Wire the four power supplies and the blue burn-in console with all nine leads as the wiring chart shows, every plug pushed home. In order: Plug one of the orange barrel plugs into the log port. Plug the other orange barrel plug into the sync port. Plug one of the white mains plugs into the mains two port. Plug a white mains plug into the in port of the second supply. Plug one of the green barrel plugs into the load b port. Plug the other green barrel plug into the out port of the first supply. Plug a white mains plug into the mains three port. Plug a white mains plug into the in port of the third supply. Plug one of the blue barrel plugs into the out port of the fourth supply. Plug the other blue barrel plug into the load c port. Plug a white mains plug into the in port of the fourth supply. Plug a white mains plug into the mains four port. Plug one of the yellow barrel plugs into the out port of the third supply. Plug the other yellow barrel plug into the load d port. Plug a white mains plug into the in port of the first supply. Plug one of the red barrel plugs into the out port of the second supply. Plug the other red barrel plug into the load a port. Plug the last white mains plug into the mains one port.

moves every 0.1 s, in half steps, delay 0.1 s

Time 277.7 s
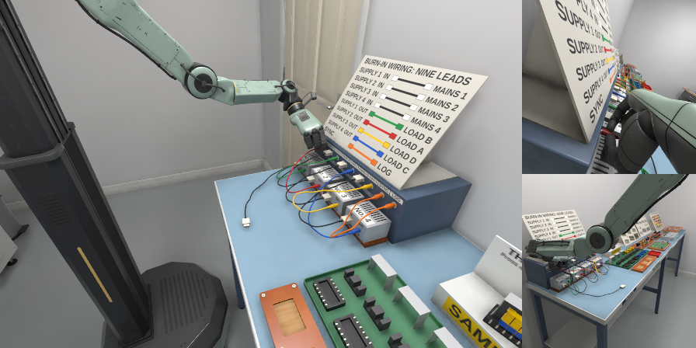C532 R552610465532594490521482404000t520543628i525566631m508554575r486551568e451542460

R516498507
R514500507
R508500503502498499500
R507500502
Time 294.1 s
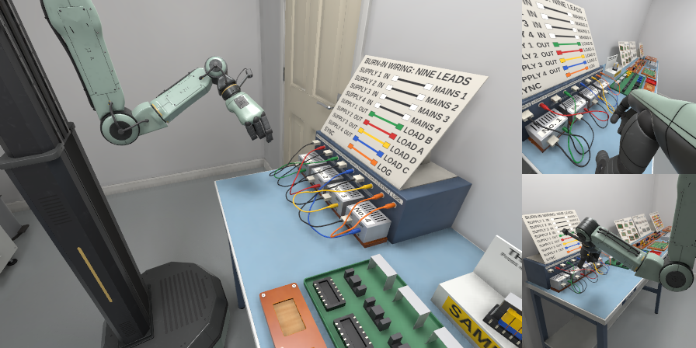C532 R499588451532594516546500411038t520517639i520595639m508553589r487549580e392566430

hold
hold
hold
hold
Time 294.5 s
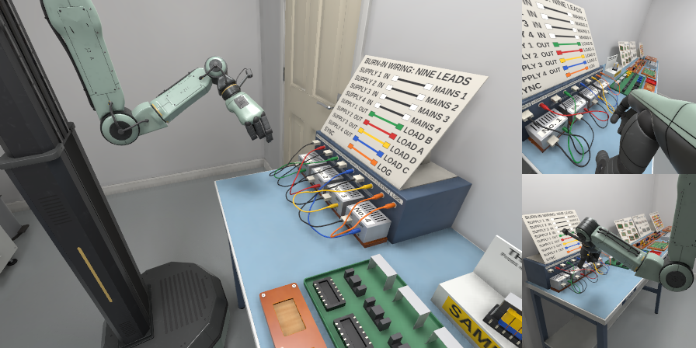C532 R499588451532594516546500411038t520517639i520595639m508553589r487549580e392566430

done
